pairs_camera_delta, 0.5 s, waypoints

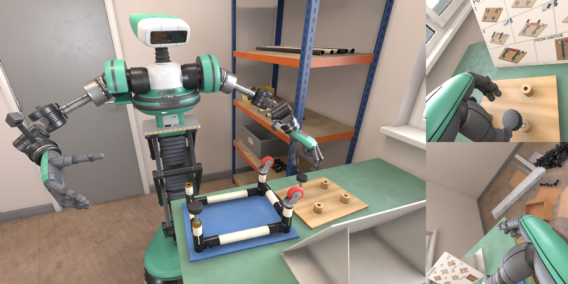R -288 82 520, 100 8 5, -3 79 -61, 96, tips 15 -12 123, 21 106 124, 4 106 125, -13 107 122, -28 104 102. L 348 86 849, 7 92 38, -82 -16 54, 54, tips 15 -12 124, 23 -82 125, 6 -81 125, -10 -40 66, -21 -39 59. Base. Camera 1477, -4 -90 -42

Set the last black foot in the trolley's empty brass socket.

R: position x=+0 y=+0 z=+0 thumb thumb_x=+0 thumb_y=+0 thumb_z=+0 index index_x=+0 index_y=+0 index_z=+0 ring ring_x=+0 ring_y=+0 ring_z=+0 | L: position x=+8 y=+11 z=+10 rotation rx=+1.9 ry=-2.9 rz=+0.5 grip=-1 thumb thumb_x=+0 thumb_y=+0 thumb_z=+0 index index_x=+1 index_y=+0 index_z=+0 middle middle_x=-1 middle_y=+0 middle_z=+0 ring ring_x=+0 ring_y=+0 ring_z=+0 little little_x=+0 little_y=+0 little_z=+0 | base forward=+0 left=+0 turn_left=+0.0
